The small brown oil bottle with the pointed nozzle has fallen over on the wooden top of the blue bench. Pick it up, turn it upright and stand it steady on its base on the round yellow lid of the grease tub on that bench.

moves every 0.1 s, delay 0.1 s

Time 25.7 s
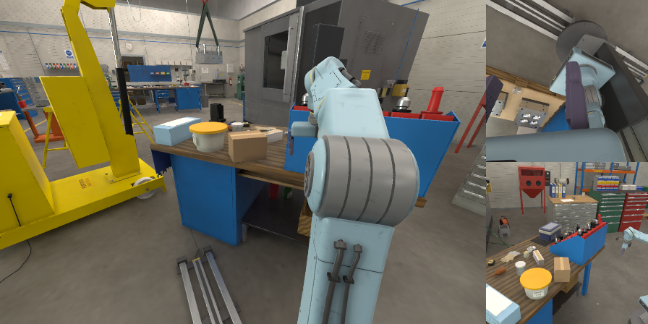C525 R557557377509600504594493468072e535530299 E472525

hold
R500499500
R500496500e500496500
R500491500e500490500
R500487500e500486500
R500484500e500483500
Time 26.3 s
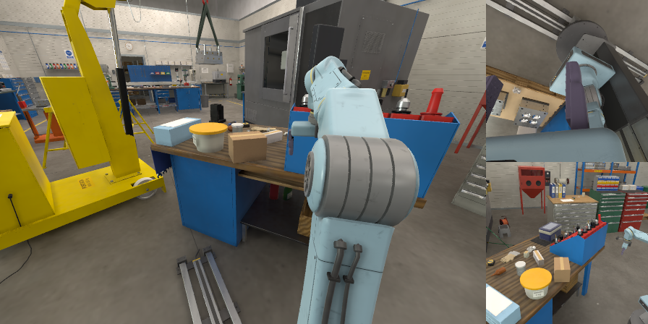C525 R557556377509600504594493468072e535530299 E472525

R500480500e500481500
R500476500e500480501
R500474500e500480502
R500477500e500480501
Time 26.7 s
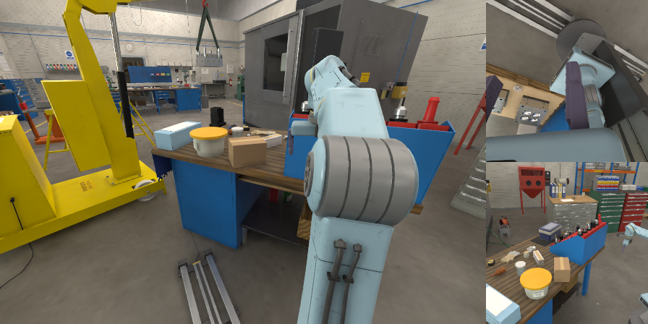C525 R557556377509600504594493468072e535530299 E472525

R500480500e500480500
R500481500e500480500
R500480500e500480500
R500481500e500480499
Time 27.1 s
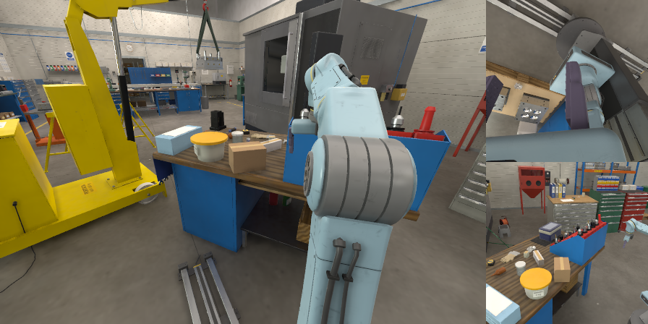C525 R557555377509600504594493467072e535530300 E472525

R500480500e500480500
R500480500e500480500
R500481500e500480500
R500480500e500480500
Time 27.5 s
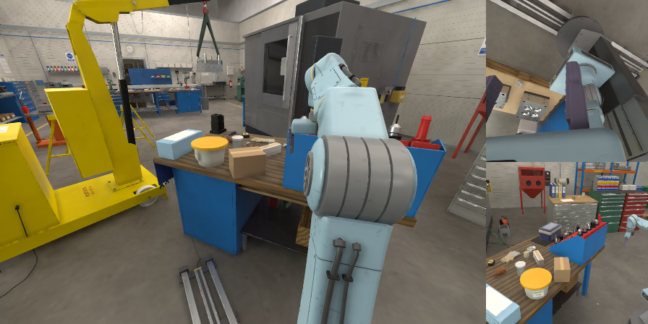C525 R557555377509600504594493468072e535530300 E472525

R500480500e500480500
R500481500e500480499
R500480500e500480500
R500480500e500480500
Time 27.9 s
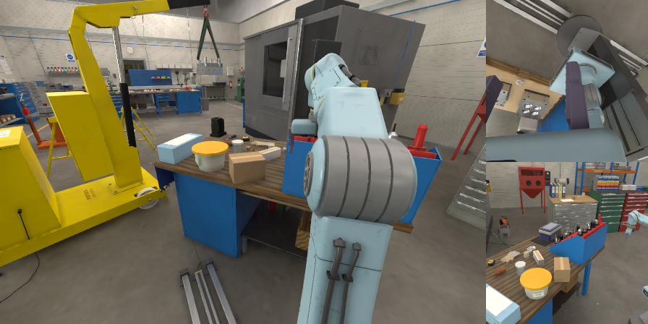C525 R557555377509600504594493468072e535530300 E472525

R500480500e500480500
R500479500e500480500
R500481500e500480500
R500481500e500480500
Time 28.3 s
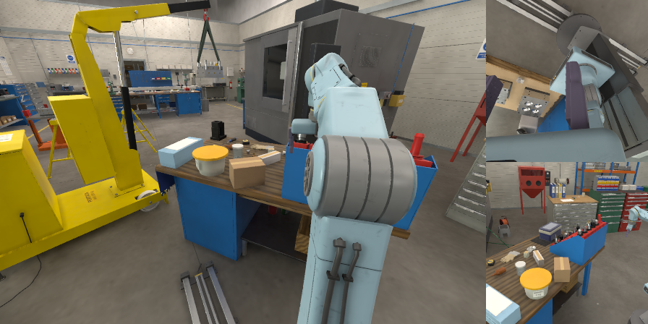C525 R557555377509600504594493468072e535530300 E472525

R500481500e500480500
R500480500e500480500
R500480500e500480500
R500481500e500480500
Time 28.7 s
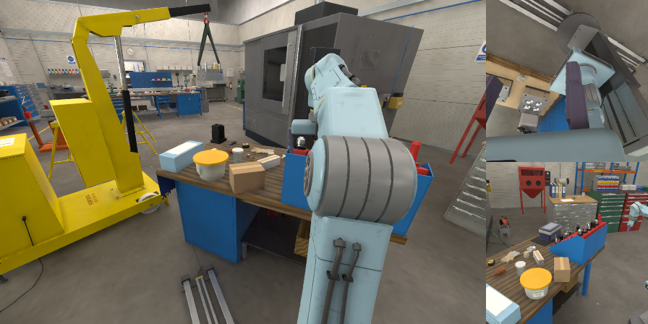C525 R557555377509600504594493468072e535530300 E472525

R500481500e500480500
R500480500e500480500
R500481500e500480499
R500485500e500479498
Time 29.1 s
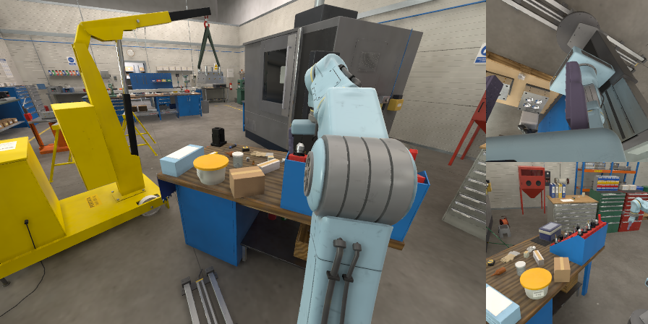C525 R557555377509600504594493468072e535530300 E472525

R500489500e500483498
R501493500e500490499
R500497500
hold
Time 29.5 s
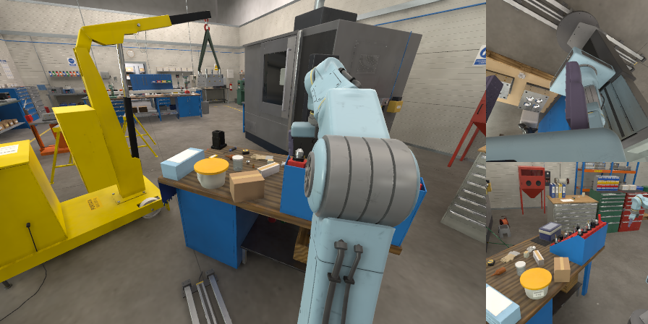C525 R557557377509600504594493467072e535530299 E472525

hold
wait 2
R500500500 B503500499
B507500497
B512500495
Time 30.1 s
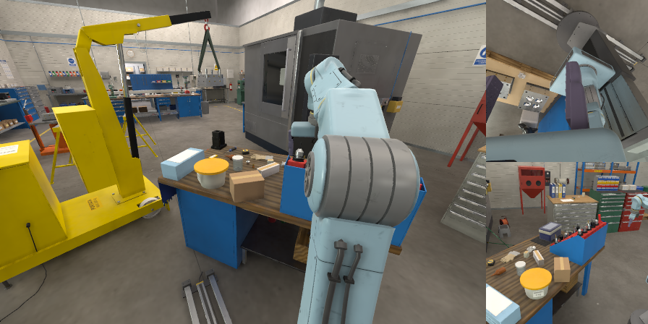C525 R557557377509600504594493468072e535530299 E472525

B518500492
B522500490
B527500489
B531501487
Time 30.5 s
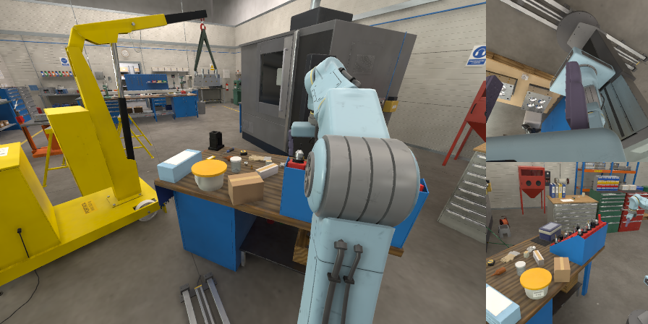C525 R557557377509600504594493468072e535530299 E472525

B536502485
B540501483
B544502481
B548504479
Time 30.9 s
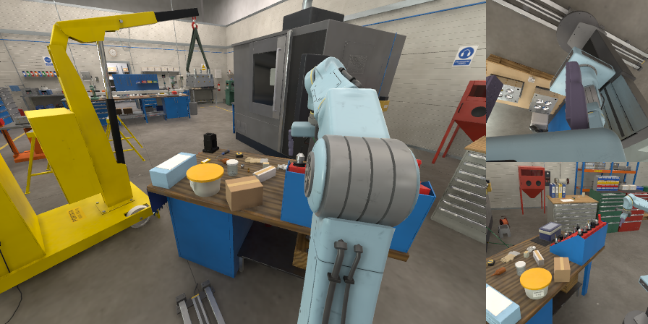C525 R557557377509599504594493468072e535530299 E472525

B552504478
B555505477
B558507476
B561508475
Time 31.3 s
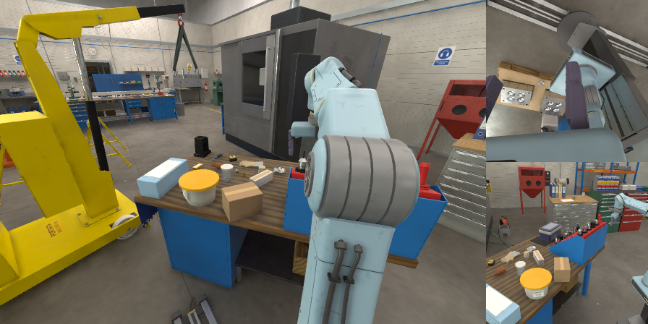C525 R557557377509600504594493468072e535530299 E472525

B563510474
B565512473
B567513472
B569515471
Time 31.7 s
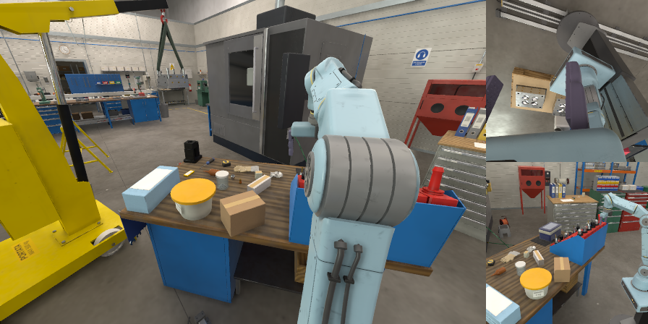C525 R557557377509600504594493468072e535530299 E472525

B570517470
B571518470
B570520470
B570523470
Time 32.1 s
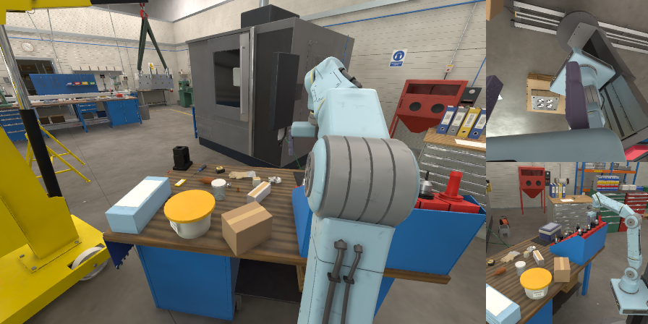C525 R557557377509600504594493468072e535530299 E472525

B569524471
B567524471
B565525471
B564527472
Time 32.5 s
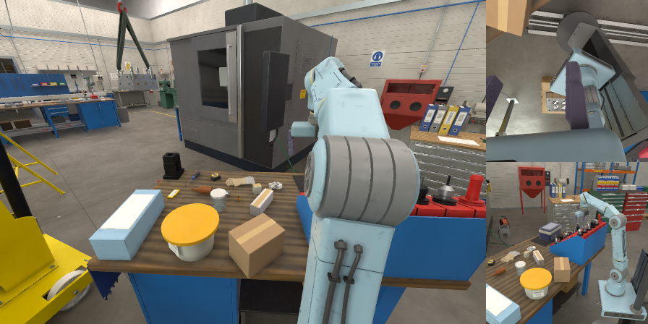C525 R557557377509600504594493468072e535530299 E472525

B562528472
B560528473
B556528475
B552528476
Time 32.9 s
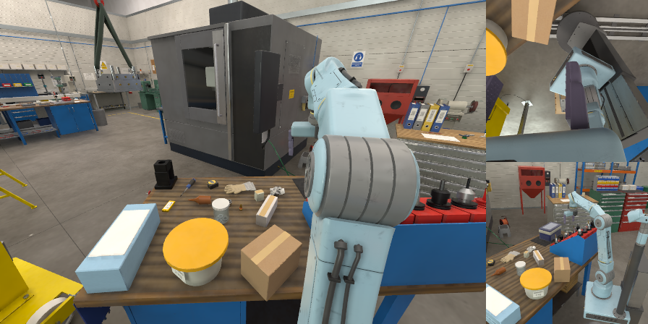C525 R557557377509600504594493468072e535530299 E472525

B549527476
B546526478
B542525479
B538524481
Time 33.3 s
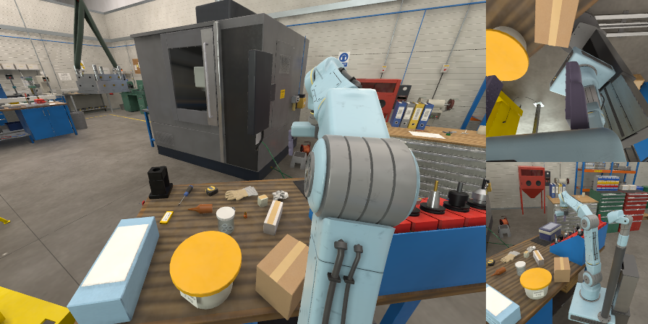C525 R557557377509600504594493468072e535530299 E472525

B535523483
B531521484
B527518486
B523516488
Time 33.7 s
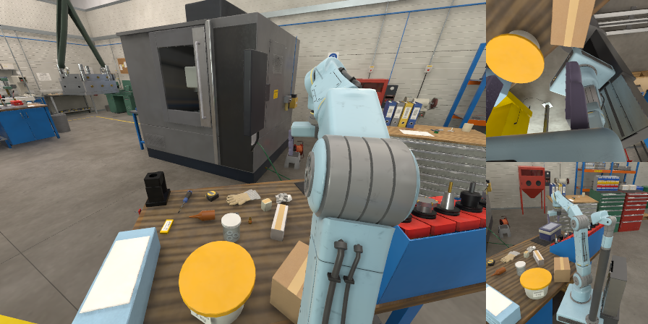C525 R557557377509599504594493468072e536530299 E472525

B519514490
B515511493
B509507495
B503502496
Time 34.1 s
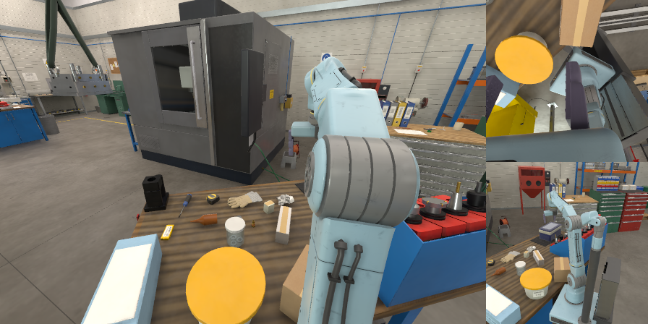C525 R557557377509600504594493468072e535530299 E472525

hold
hold
hold
hold
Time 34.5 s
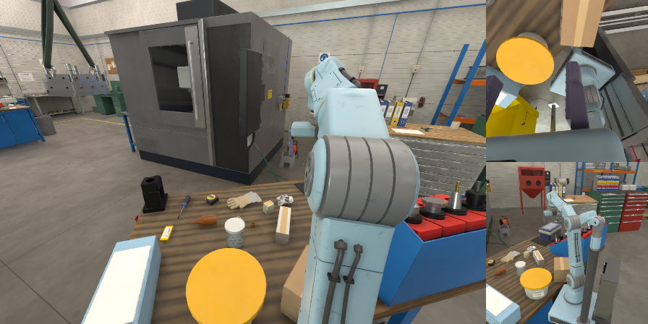C525 R557557377509600504594493468072e535530299 E472525

hold
E503506
E514527
E529555
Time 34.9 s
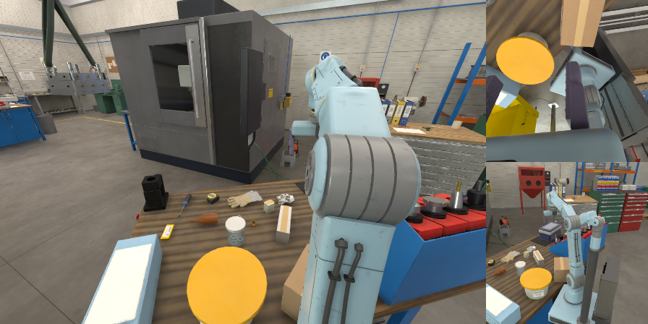C526 R558556377509600504594493467072e536530299 E473526

E542578
E543580
E532560
hold
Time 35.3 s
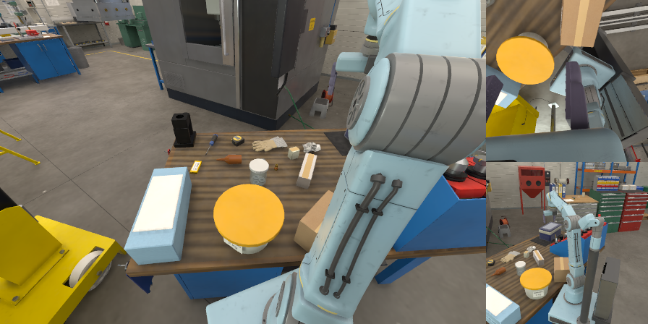C544 R582550367510600503587493452072e547523294 E482543

hold
hold
hold
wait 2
R490510509500495500492
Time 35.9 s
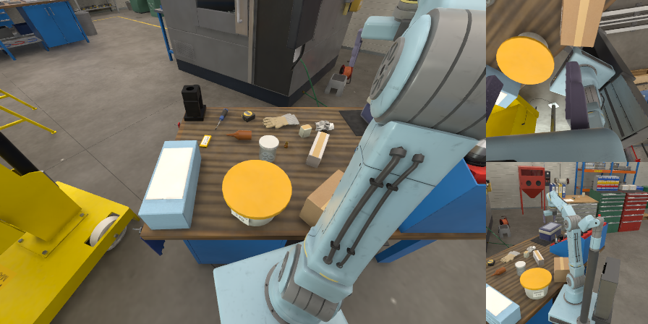C548 R588548365510600502585493448072e550521293 E484548

R480520519500491500500
R473526527501487499500
R469529530501484499500
R468529530501483499500
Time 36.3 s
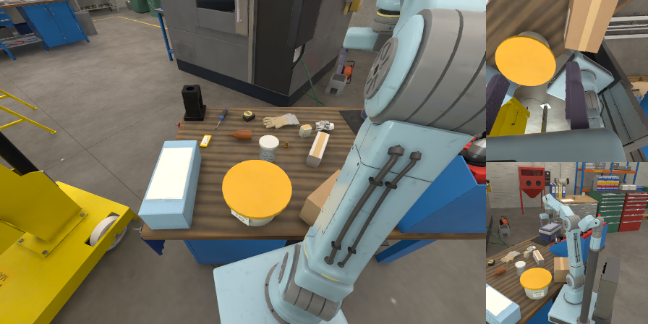C548 R580556372510599504591493459064e548522295 E484548

R469530530501482499500
R470529529501482499500
R470528528501482499500
R471527527501482499500
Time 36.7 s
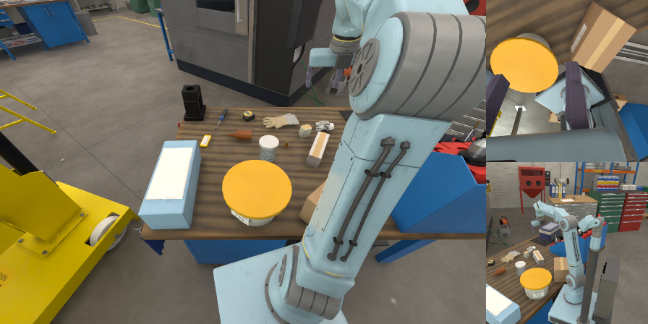C548 R567569385510599508598491485064e547523301 E484548

R472527527502482499500
R473526526502481498500
R474525525501482498500
R473525525501482498500
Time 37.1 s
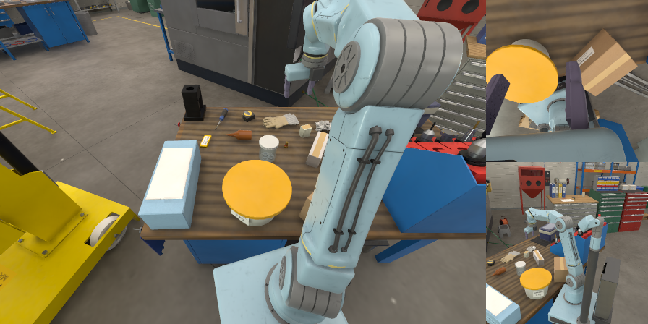C548 R554581397510599512599489512064e546526309 E484548

R474525526501482497500e500511522
R474525525501482497500
R475525525501482497500
R474525525501482497500
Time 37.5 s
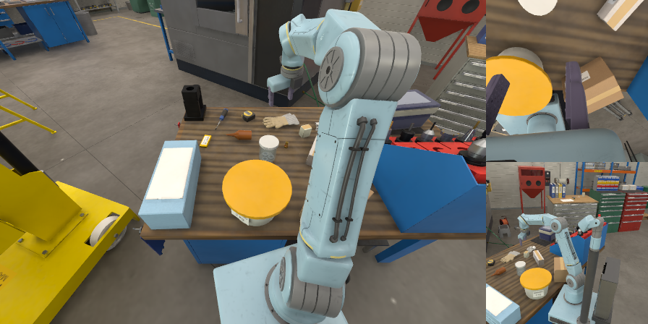C548 R542592408510598516591485539064e545531319 E484548

R474525525501482497500
R474525525501482497500
R474525525501482497500
R473525525502482496500
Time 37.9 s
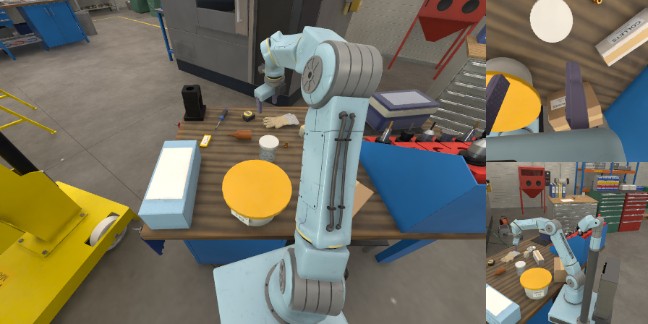C548 R531603419509598520576480562064e542537330 E484548

R473526525502482496500
R473527525501482496500
R473528526501482496500
R473528527501482495500e489529527
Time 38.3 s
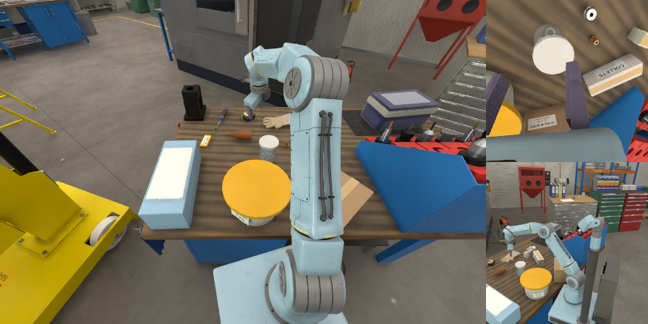C548 R519615430509597524555475580064e537547342 E484548

R471529527501482495500
R471532527501483495500
R471533527502483495500
R472534527502483496500
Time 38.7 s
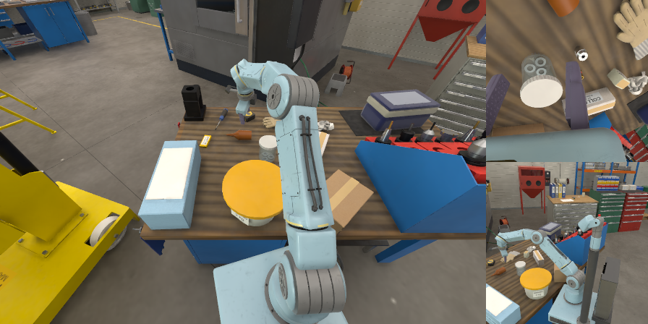C548 R506628442509596528529471591064e531561354 E484548

R473535527501484496500
R474535524501487496500
R478533520501490496500
R484527515501494498500
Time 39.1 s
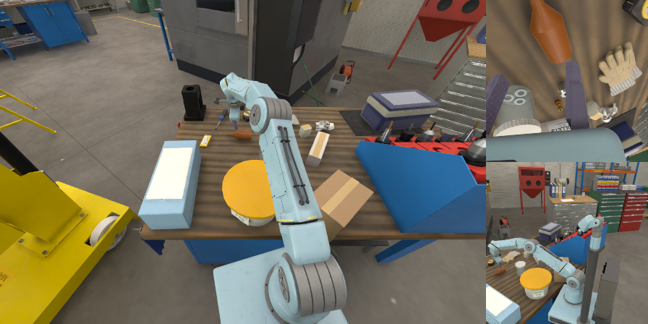C548 R494643453508595531505468595064e521581363 E484548

R488522511
R494511506
hold
hold
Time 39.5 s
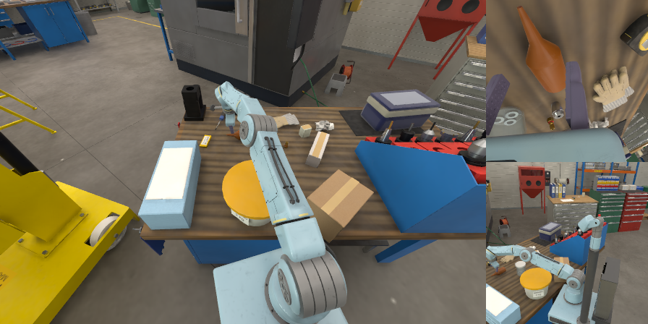C548 R489653458508594532499468595064e515595367 E484548

hold
R507509500
R513519501
R517525503
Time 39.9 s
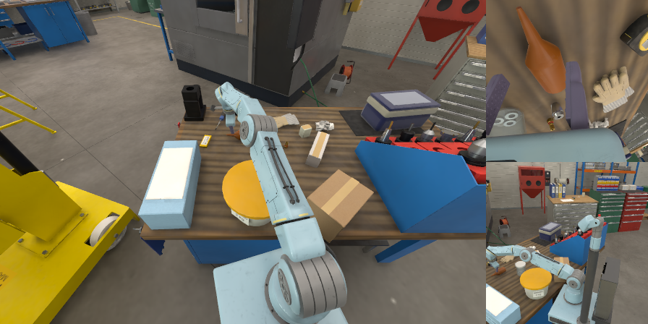C548 R490654459508594532500468595064e516595367 E484548

R516526504
R514524505500500499500
R510520505
R507515504
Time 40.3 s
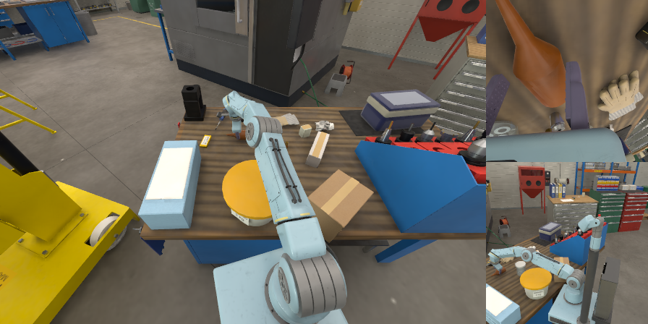C548 R497665460509594532500468595064e519599369 E484548

R506509504
R503505502
hold
hold
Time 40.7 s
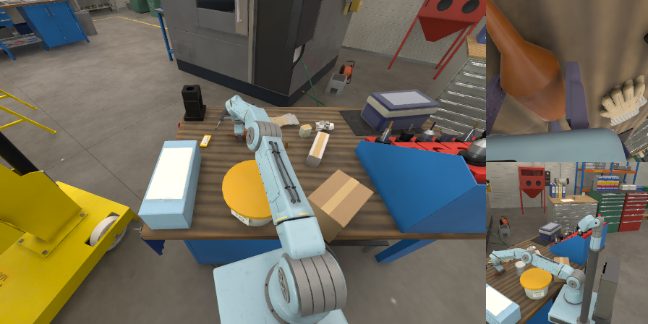C548 R499670462509594532499468595064e520603370 E484548

hold
hold
R500502499500500500485
R500503497
hold
